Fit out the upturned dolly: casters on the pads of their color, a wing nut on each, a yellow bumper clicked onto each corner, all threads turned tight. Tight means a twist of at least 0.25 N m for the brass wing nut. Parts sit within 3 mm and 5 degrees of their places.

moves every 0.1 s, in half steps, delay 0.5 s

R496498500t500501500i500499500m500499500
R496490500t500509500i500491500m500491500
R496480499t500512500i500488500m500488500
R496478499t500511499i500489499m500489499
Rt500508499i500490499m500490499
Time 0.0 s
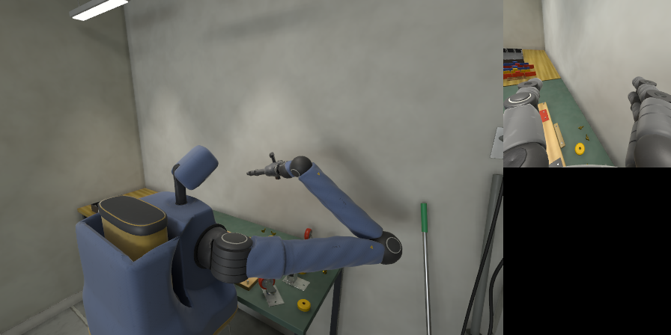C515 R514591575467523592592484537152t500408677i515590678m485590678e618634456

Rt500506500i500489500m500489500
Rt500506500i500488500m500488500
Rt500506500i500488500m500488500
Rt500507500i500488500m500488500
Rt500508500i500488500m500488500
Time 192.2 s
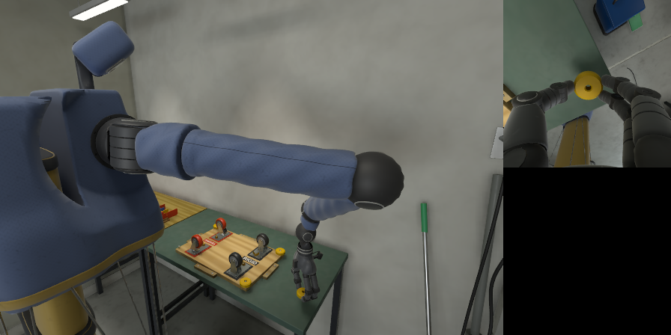C515 R546683464500600501535501406042t500467676i515533678m485532678e557539373

R394478563511564504500e512508566
R393490565511564504500e516510578
R392496567512566507500
R391498564512566509500
R394496563510564508500
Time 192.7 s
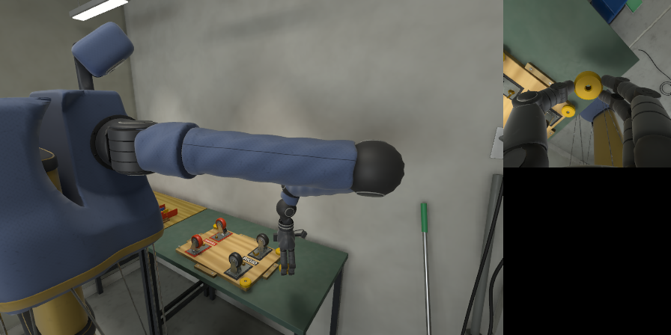C515 R525665477501600507495507400042t500467676i515533678m485532678e559536379

R394498561509562510500e500522615
R395498564508562512500
R395496564507562511500
R397498560504560512500
R399498559502558511500e470520638
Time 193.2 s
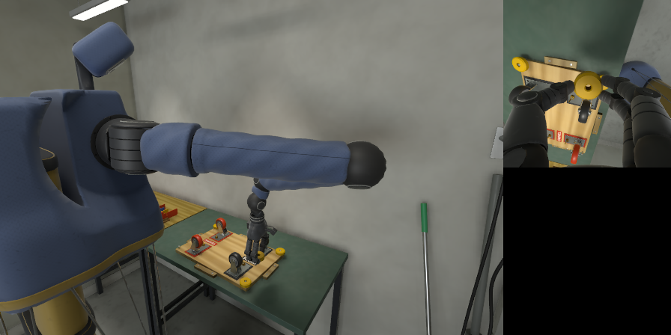C515 R498664494503599516441514421042t500467676i515533678m485532678e562541406

R399498561500560511500e463516646
R398496563500562511500e453516645
R396498562500562513500e444518635
R398496563498562512500
R397496564496562511500
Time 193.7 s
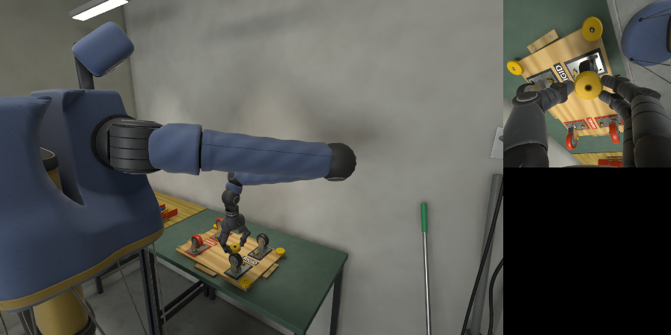C515 R471665510503598519407509465042t500467676i515533678m485532678e558548444

R395496566494564511500
R395498564492562510500e418514613
R399498561493560508500e418512602
R401498561493560508500e414486600
R403498560493560508500e414472594
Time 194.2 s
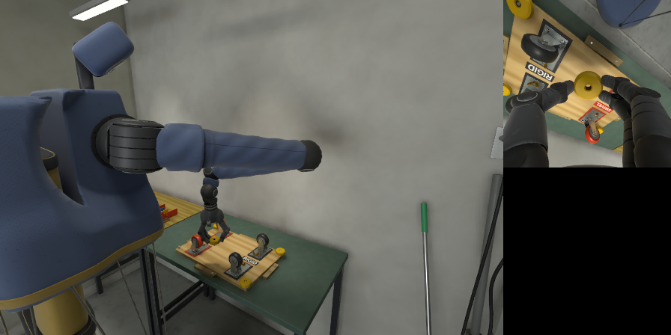C515 R445665527502599515402499520042t500467676i515533678m485532678e541552483

R403500560493558506500e408454594
R404514558492554505500e409482579
R404530558492550504500e404484575
R414558554494538504500e410516558
R428580546497526501500e425544541
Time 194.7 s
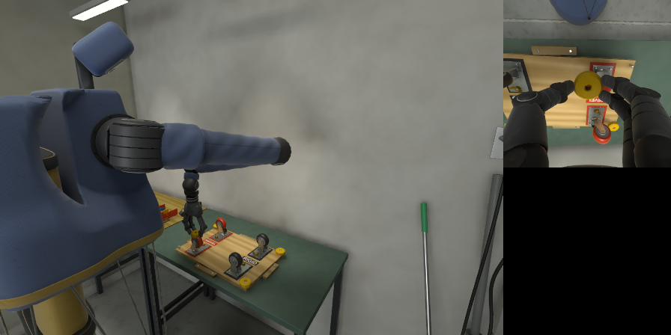C515 R419665543501600506428496569042t500467676i515533678m485532678e517551512

R454596528499514502500e450576515
R474594514e470574502
R492562504e492550493
R499524497e505518493
R501502496502500501500
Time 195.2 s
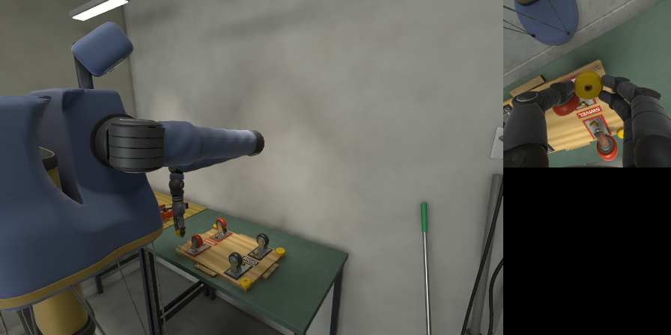C515 R396677557500600499460501592042t500467676i515533678m485532678e492551531

hold
hold
R501504503502502501500
R506512507
R507520505500502500500
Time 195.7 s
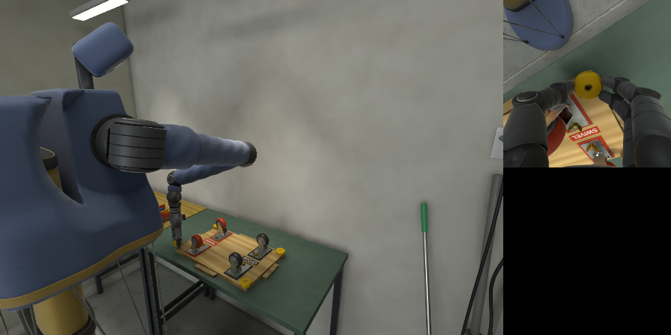C515 R392690559499600499462500593042t500467676i515533678m485532678e487561531

R502522501
R498520499
R498518499
R498510499
hold
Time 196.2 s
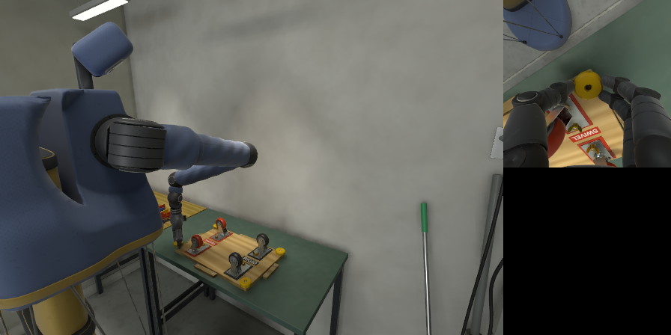C515 R394693560499600500464500593042t500467676i515533678m485532678e488562530

hold
R500508500
R500516500
R500522500
R500530500
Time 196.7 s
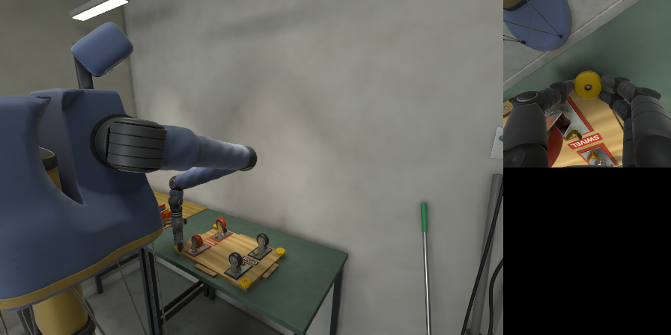C515 R393696560499600500464500593042t500467676i515533678m485532678e487565530

R500532500
R501528498
R501516498
R501502498e502496501
R501496498
R501492498
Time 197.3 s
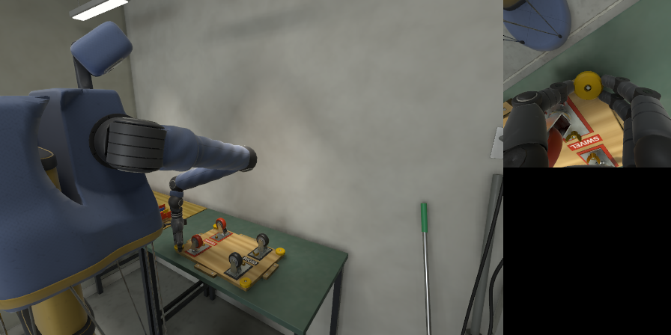C515 R393697560499600501464499593042t500467676i515532677m485531677e487566529

hold
hold
R500496500t500523492i500481495m500482495
R500498500t500508498i500493499m500494499
Rt500499500i500501500m500501500
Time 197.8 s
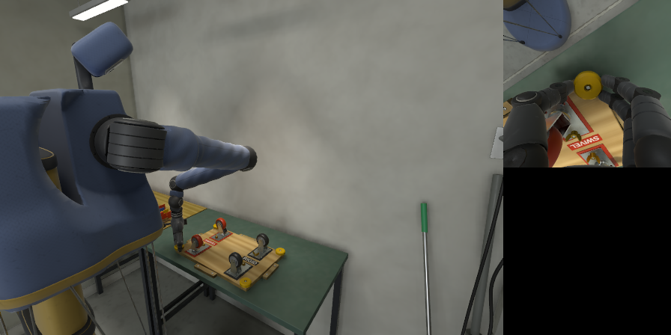C515 R393697560499600500464499593042t500467676i515533677m485531677e487565530

Rt500498500i500502500m500502500
Rt500497500i500503500m500503500
R498488499500500500500t500500499i500499500m500500499
R499452497504500501500t500496500i500504500m500505500
R499412497511500504500t500487500i500514499m500514500e541444492
R500384496529500513500t500485501i500514500m500515501e578438467
R501370492546500521500m500511500e610444438
